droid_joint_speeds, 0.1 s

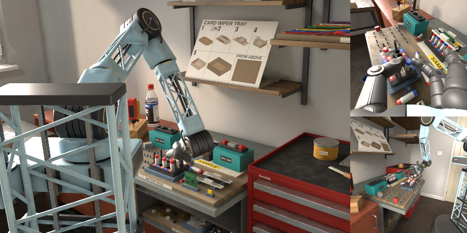R joints 3 65 -37 133 127 95 -79, 600 -160 975, 79 38 -47, 44 -90 1, 12, tips 0 -18 175, 30 94 176, 0 17 177, -30 96 176. Torso joints 667. Base. Camera -934 -416 1633, 94 16 -31, 16 -99 -4

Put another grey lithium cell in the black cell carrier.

[0.01, 0.04, 0.03, -0.02, 0.03, 0.00, -0.02, 1.00, 0.000, 0.000, 0.000, 0.000, 0.000, 0.000, 0.000, 0.000, 0.000, 0.000, 0.000, 0.000, 0.000, 0.000, 0.000, 0.00]
